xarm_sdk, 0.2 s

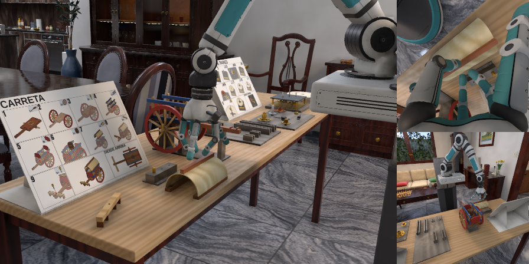R 450 278 908, 0 5 -100, 100 -2 0, 23, tips 0 -20 146, 110 -36 132, 12 16 146, -11 16 146, -108 -35 134. Base. Camera -82 1272 1276, 46 -85 -27, -88 -48 3
arm.set_servo_cartesian([450.3, 278.2, 907.7, 179.8, -3.1, 89.1])
arm.set_gripper_position(126)
arm.move_thumb(0.0, -19.9, 146.1)
arm.move_index(110.1, -35.6, 131.8)
arm.move_middle(11.9, 15.9, 146.2)
arm.move_ring(-11.4, 15.7, 146.1)
arm.move_little(-107.6, -35.3, 133.9)
base.move(0.0, 0.0, 0.0)

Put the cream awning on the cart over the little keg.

arm.set_gripper_position(141)
arm.move_thumb(0.0, -21.4, 146.9)
arm.move_index(112.7, -36.3, 129.0)
arm.move_middle(12.8, 17.0, 147.0)
arm.move_ring(-12.4, 16.8, 146.9)
arm.move_little(-111.6, -36.3, 129.9)
